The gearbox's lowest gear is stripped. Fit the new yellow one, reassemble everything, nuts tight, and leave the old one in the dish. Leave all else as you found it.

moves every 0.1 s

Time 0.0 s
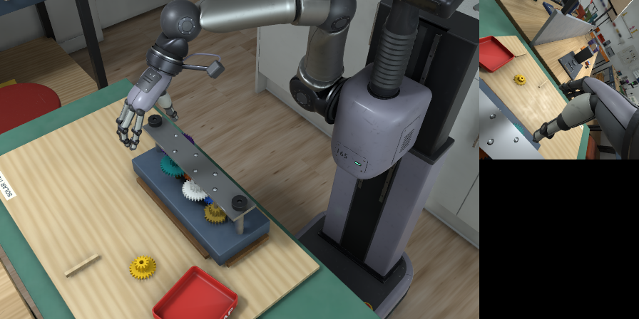C547 R462657412500600500429500429081t513490603i518589604m503590605r489590602e544622460

R501499500
R501498500
R501494499e500495500
R501489499e500489500
R501482499e500481500
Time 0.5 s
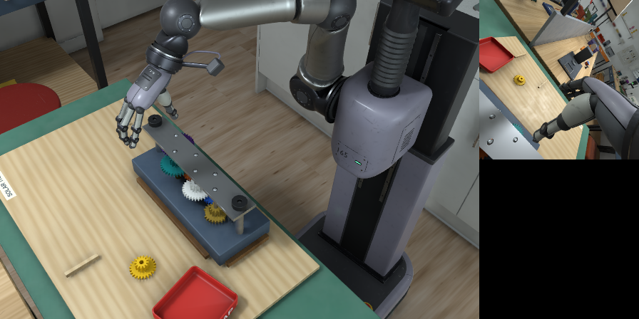C547 R462655412500600499429500429081t513490603i518589604m503590605r489590602e544621460

R501476500e500477500
R501471500e500475500
R501469500e499475500
R501471499e499475500
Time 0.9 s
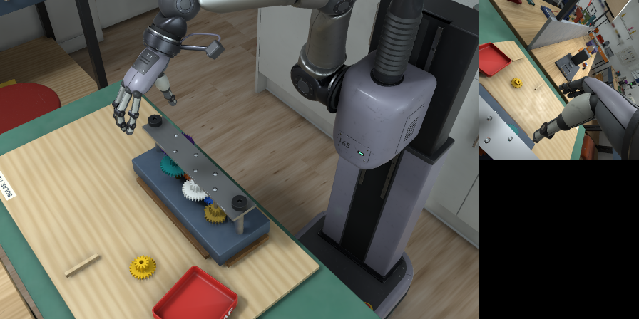C547 R462646412500600500430500429081t513490603i518589604m503590605r489590602e544612460

R501473500e500475500
R501474500e500475500
R501474500e500475500
R501475499e500475500
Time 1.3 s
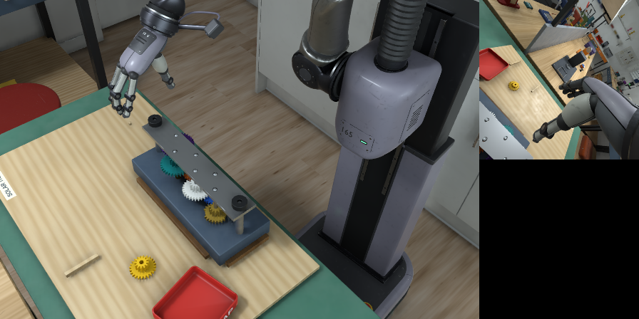C547 R462636412500600500430500429081t513490603i518589604m503590605r489590602e544604460

R501474499e500475500
R501475500e500475500
R501476500e500475500
R501475500e500475500
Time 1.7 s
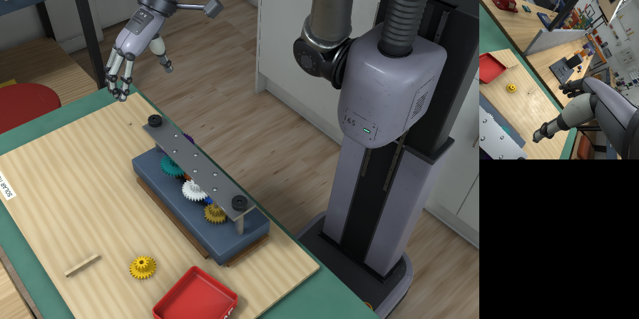C547 R462628412500600500430500429081t513490603i518589604m503590605r489590602e544595460

R501474499e500475500
R501474499e500475500
R501475500e500475500
R500475500e500475500
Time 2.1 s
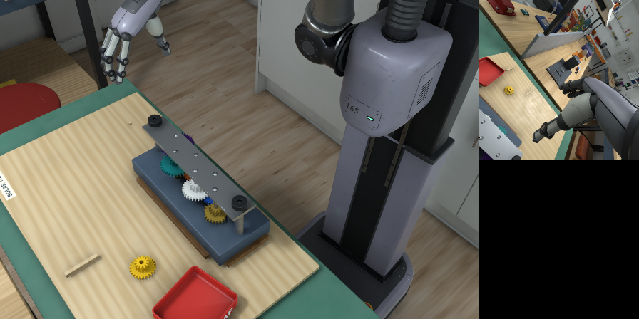C547 R462619412500600500430500429081t513490603i518589604m503590605r489590602e544586460

R500475500e500475500
R501474499e500475500
R501475499e500475500
R501475499e501475500
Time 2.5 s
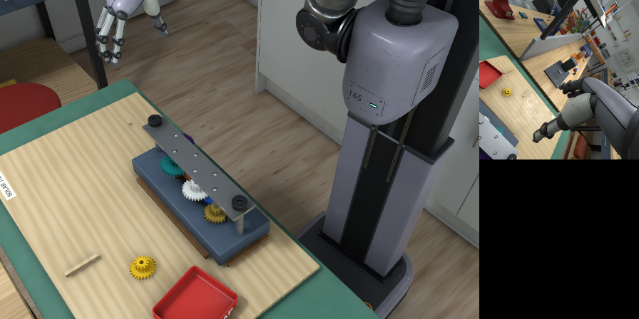C547 R462610412500600500430500429081t513490603i518589604m503590605r489590602e544577460

R501478500e501475500
R501483500e501477500
R501489500e501484500
hold
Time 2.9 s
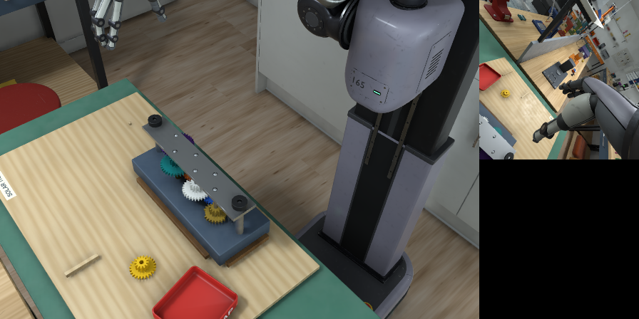C547 R462604412500600499429500429081t513490603i518589604m503590605r489590602e544569460

hold
hold
hold
B499500506
B496499516
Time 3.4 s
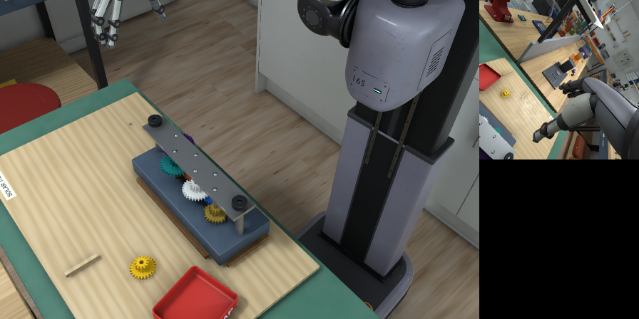C547 R462603411500600500430500429081t513490603i518589604m503590605r489590602e544569460

B492497529
B489496541
B487496552
B485495560
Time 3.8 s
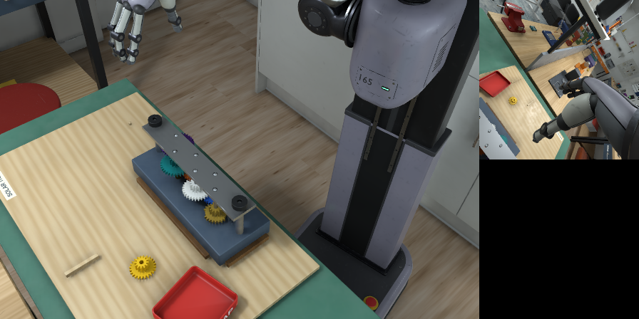C547 R471603402501600500439500421081t513490603i518589604m503590605r489590602e547569459

R502499499 B484494567
B483493573
B482493576
B481493576
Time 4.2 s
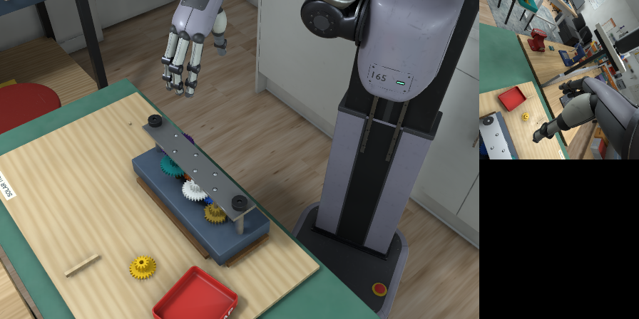C547 R491603385501600500457500410081t513490603i518589604m503590605r489590602e553569458

B481493575
B482494571
B484494565
B486495557
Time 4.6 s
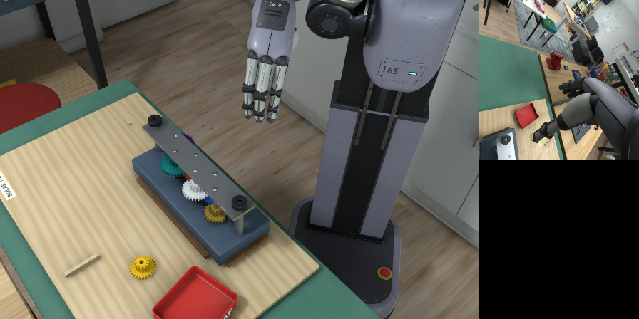C547 R512603376500600500475500403081t513490603i518589604m503590605r489590602e559569458

B489496548
B491497537
B494498524
B497499512
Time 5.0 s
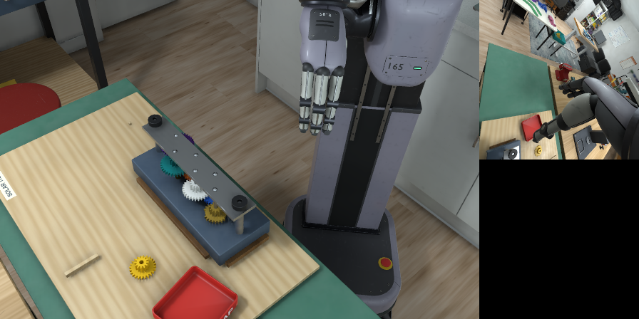C547 R527603371500600500488500401081t513490603i518589604m503590605r489590602e562569459

hold
hold
hold
hold
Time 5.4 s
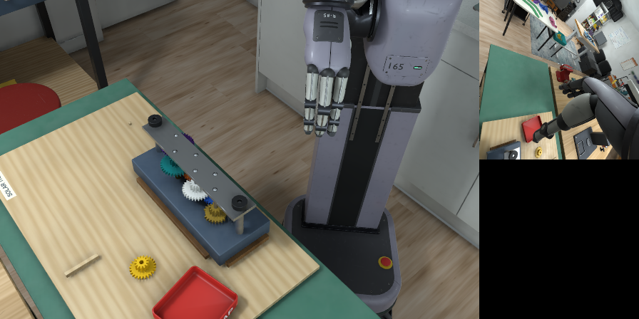C547 R528603370501600500490500401081t513490603i518589604m503590605r489590602e562569459

hold
hold
Ri501500500r500489501
Rm501500500r500467495
Ri502500500m502500500r501449473
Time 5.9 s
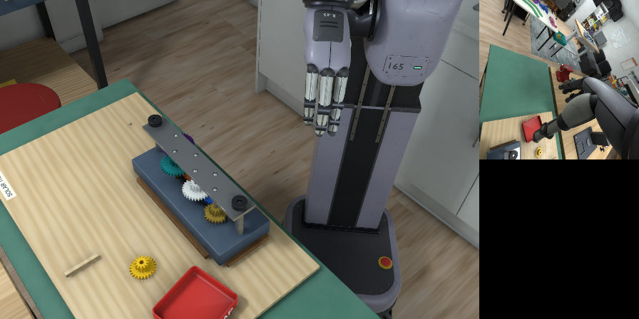C547 R528603370501600500490500401081t513490603i519589604m504590605r489566601e562569459

Rr502457459
Rr502479461
hold
Rr500501492
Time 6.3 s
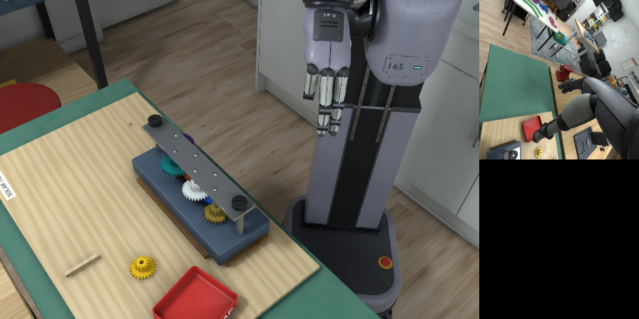C547 R528603370501600500490500401081t513489603i520589604m505590605r492533557e562569459

Rr500500497
R501501501
R500506502503502498500r500500499
R498515505507504496500e492499498
R495526509512507493500e485498497
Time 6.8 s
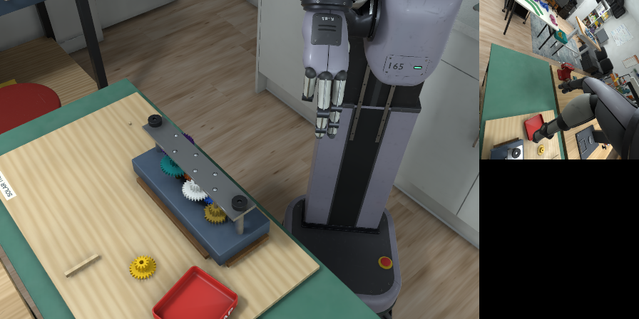C547 R528605371503600503488503401081t513489603i520589604m505590605r492534555e562569458

R493536514516509492500e478498497
R492544519520512491500e473499496
R493550524524515490500e468500495
R493553529527517491500e463502494
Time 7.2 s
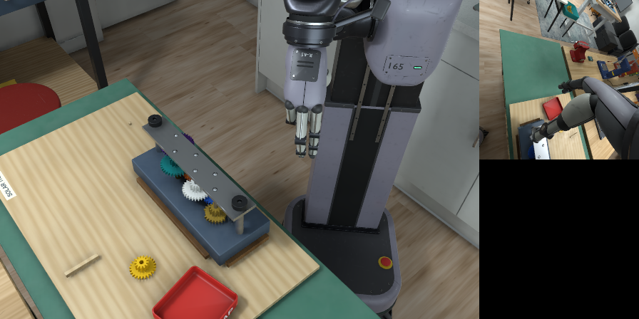C547 R526620378515596524476527407081t513489603i520589604m505590605r492534555e553568457

R493555533530518494500e458504493
R492554535530518498500e455507493
R492552536529519503500e452510494
R490548535526518508500e450513495
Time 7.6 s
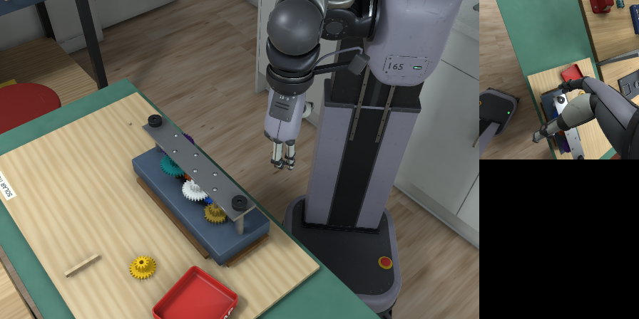C547 R524637389528583549462556426081t513489603i520589604m505590605r492534555e537570455

R488543532522517513500e449517497
R485538526516516517500e449520498
R483533518509515521500e450524500
R481527510501515523500e451526502
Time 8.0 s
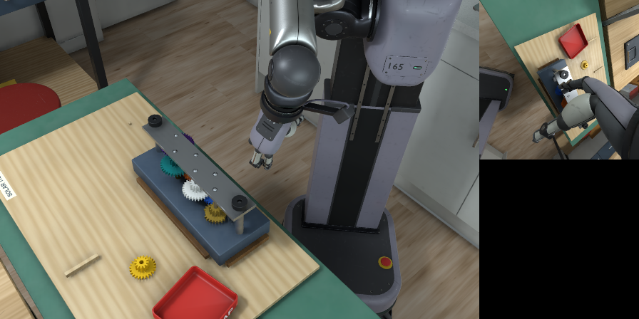C547 R518653401527573563437563454081t513489603i520589604m505590605r492534555e519577454

R481522502493515524500e454528504
R480516495486515523500e458529506
R481511489481515522500e462530507
R481505484477515519500e466530509
